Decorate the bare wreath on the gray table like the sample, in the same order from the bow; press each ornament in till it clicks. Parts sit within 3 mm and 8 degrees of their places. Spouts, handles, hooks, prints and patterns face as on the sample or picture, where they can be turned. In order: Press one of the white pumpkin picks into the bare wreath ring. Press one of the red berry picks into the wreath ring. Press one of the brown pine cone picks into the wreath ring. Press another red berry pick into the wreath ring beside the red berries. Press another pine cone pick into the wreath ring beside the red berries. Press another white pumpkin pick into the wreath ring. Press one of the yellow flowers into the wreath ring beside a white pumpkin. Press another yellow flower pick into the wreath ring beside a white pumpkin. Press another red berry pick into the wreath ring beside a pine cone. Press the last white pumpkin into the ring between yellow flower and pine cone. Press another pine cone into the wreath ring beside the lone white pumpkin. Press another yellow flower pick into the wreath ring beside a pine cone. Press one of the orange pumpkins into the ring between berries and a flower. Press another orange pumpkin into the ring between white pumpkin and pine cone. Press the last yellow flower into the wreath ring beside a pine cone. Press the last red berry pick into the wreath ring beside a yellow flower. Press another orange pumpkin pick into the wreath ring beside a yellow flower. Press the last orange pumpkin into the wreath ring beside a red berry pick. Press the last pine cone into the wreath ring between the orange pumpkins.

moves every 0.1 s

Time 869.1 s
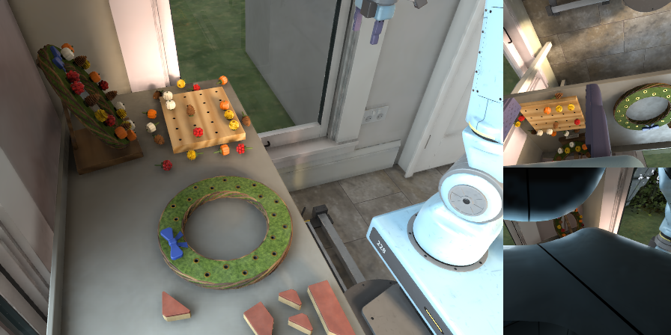C544 R576601470500600501533501406072e595526393

hold
R498500498
R496501495
R490502487
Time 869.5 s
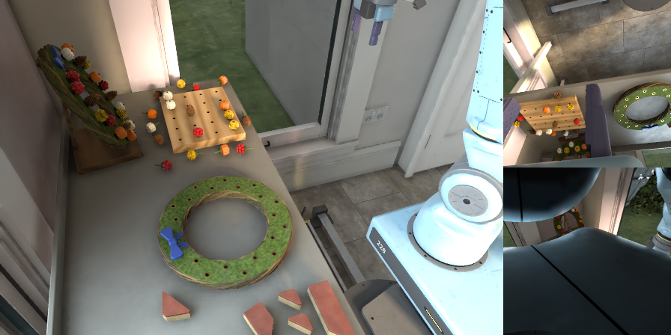C544 R574601468500600501533500406072e595526393

R482504478
R473505469
R467506460
R465507454
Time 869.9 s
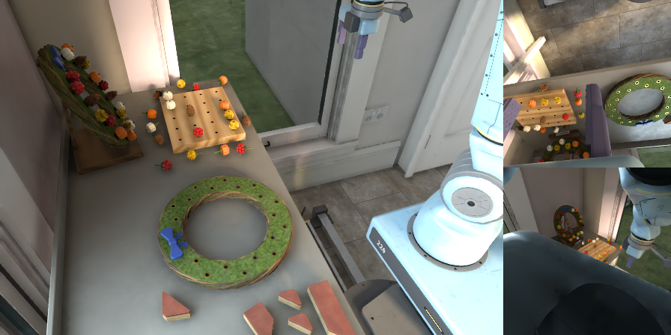C544 R562603453500600501533501406072e598524386

R466508453
R468508452
R470507450
R472507448
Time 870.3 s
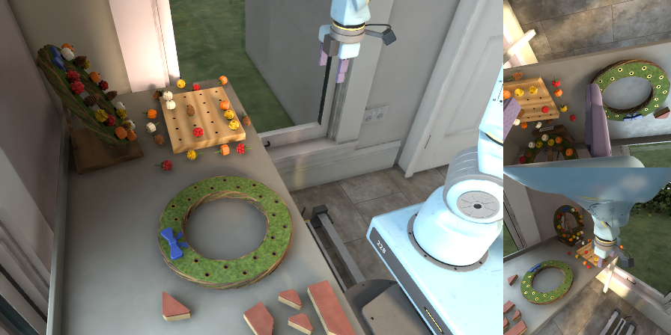C544 R548607432500600501533501406072e602523380

R474507446
R478507445
R480507444500500499500
R482507445
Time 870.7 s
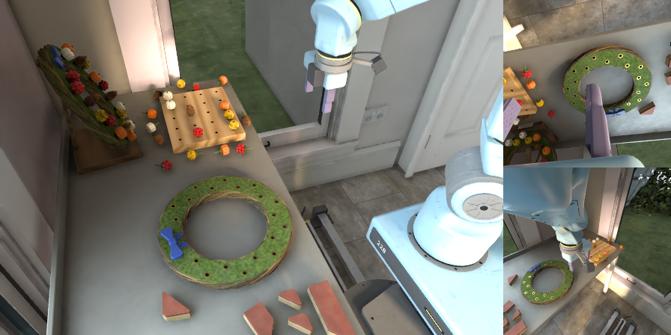C544 R538610408501600501533501406072e604523376

R483507445
R487507449
R489505458
R492504469
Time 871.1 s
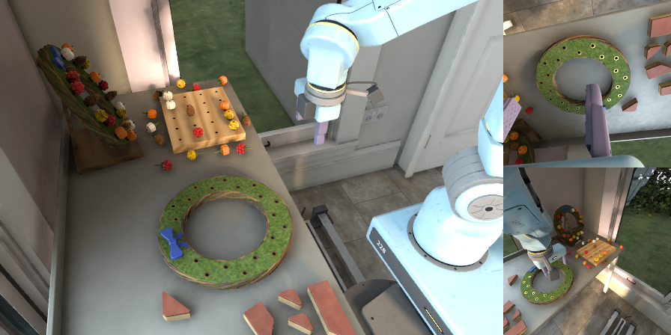C544 R532612387501600501533501406072e603523373

R496502483
R498501492
hold
hold
hold
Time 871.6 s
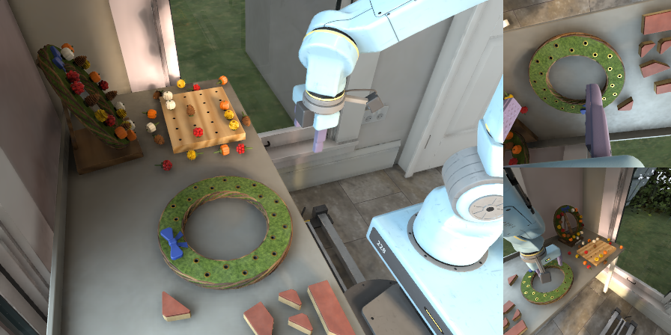C544 R531613384501600501533500406072e602523373

hold
B500495500
B500487500
B499478500
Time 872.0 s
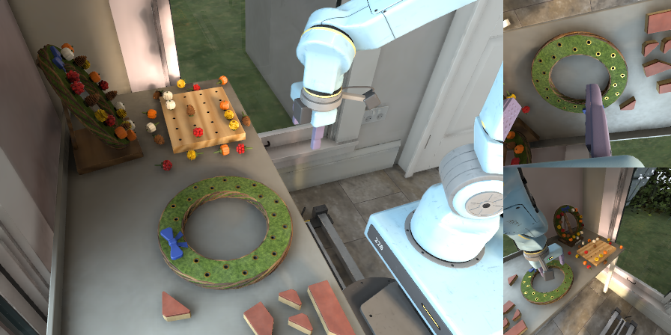C544 R530613387501600501533500406072e601523375

B499469500
B499461500
B499455500
B499449501
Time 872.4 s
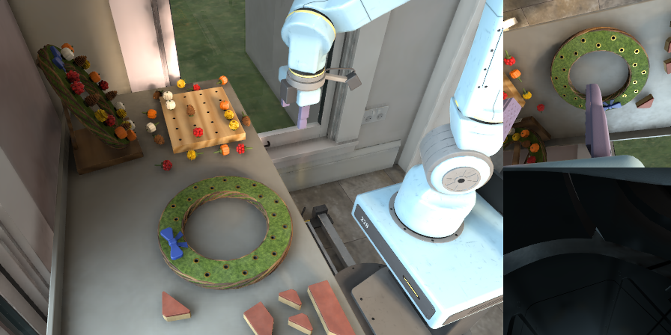C544 R524613404501600501533500406072e596523391

B499445501
B499440500
B498435500
B498433500
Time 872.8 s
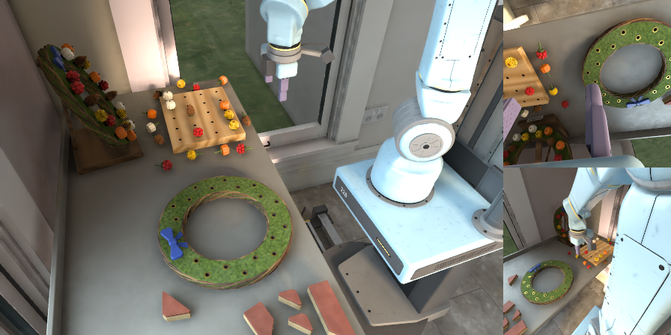C544 R517613426501600501533500406072e588523416

B498434501
B498433501
B499433500
B499436500
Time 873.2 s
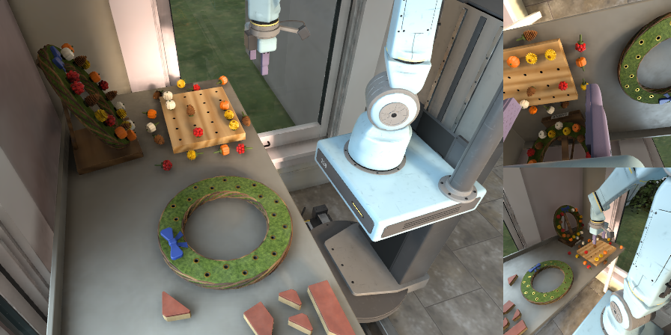C544 R508613454501600501533500406072e579523443

B498440500
B498445501
B499449501
B499456500
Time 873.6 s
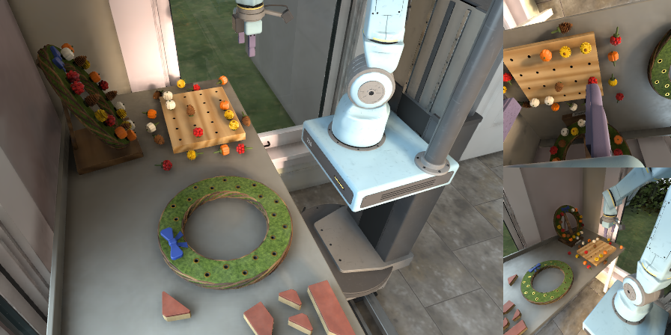C544 R499613480501600501534500406072e571523467

B499464500
B499472500
B499479500
B500487500
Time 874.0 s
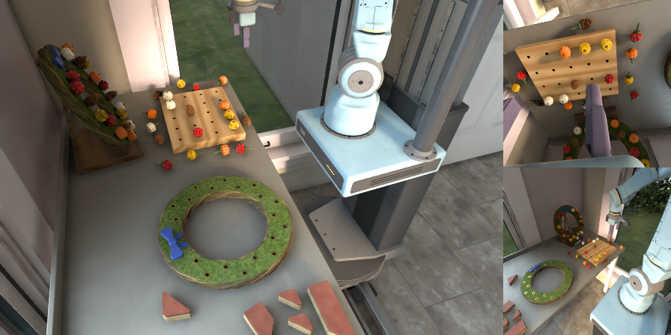C544 R496613491501600500534500406072e567523479

hold
hold
hold
hold
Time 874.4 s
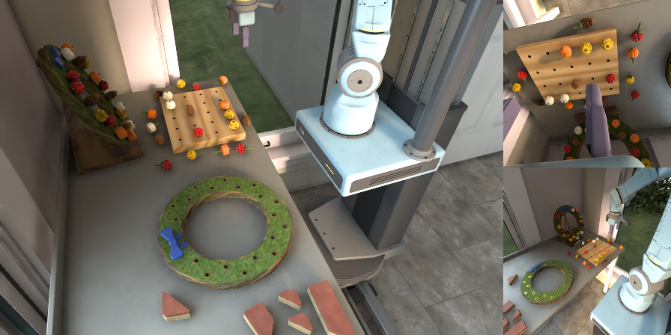C544 R495613491501600501534500406072e567523480

hold
hold
R496500501500499500467
R491501502500498500500
R480509503500495500500
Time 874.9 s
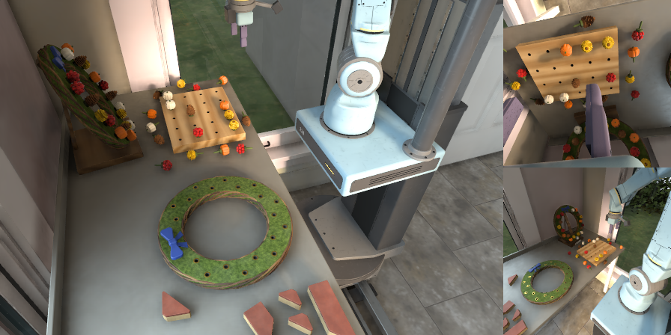C544 R494613491501600501535500406065e565523481

R468518505500492500500
R457527507500489500500
R451532508500487500500
R450536508500487501500
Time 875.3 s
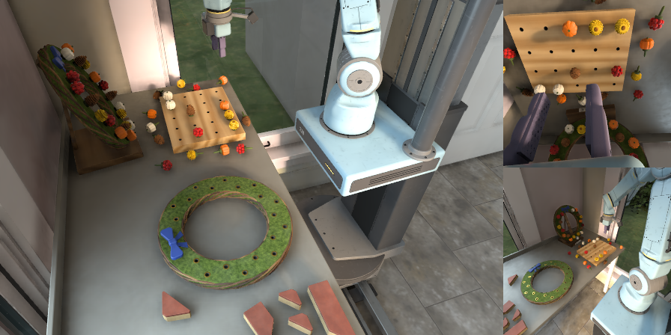C544 R479622494501600501547500412039e544527484

R450538508499487501500
R452538508499487501500
R452540508500487501500
R453541508500488501500
